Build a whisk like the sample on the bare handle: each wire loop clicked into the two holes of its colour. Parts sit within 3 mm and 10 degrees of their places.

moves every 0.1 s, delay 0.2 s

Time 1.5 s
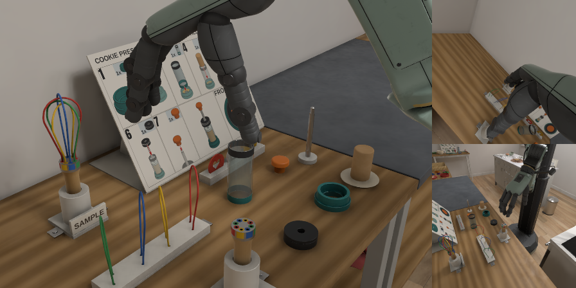C528 R492557372500600500409500542115t519487648i527625649m505626650r484626645e578563376

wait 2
R500501500e502499500
Re505496501
Re507494501
Re508493502
Re509493502
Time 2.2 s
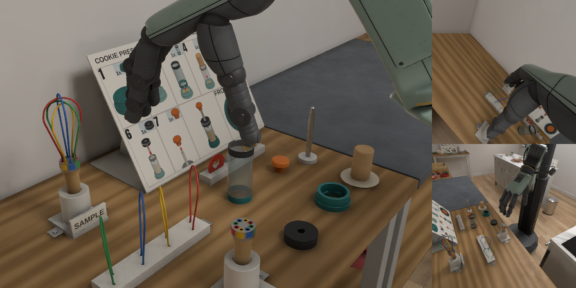C528 R492557372500600500409500542115t519487648i527625649m505626650r484626645e579562376

Re509491502
Re510491502
Re509490502
Re509491502
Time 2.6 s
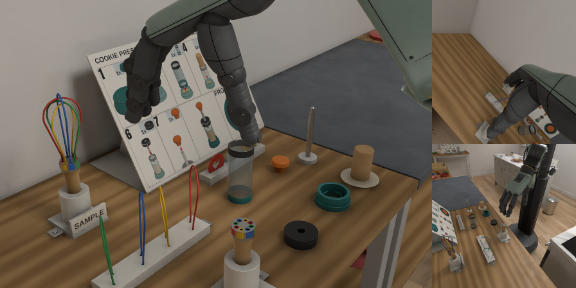C528 R492557372500600500409500542115t519487648i527625649m505626650r484626645e584557377

Re508492502
R500499500e506493501
Re504494501
hold
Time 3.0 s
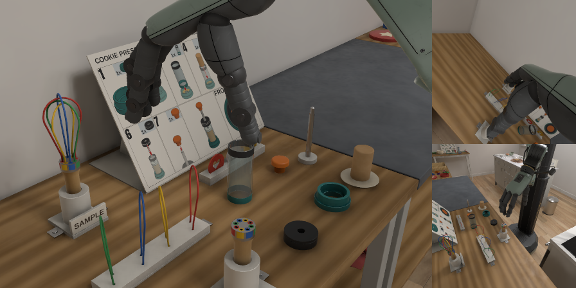C528 R492557372500600500409500542115t519487648i527625649m505626650r484626645e586554378

hold
hold
hold
hold
hold
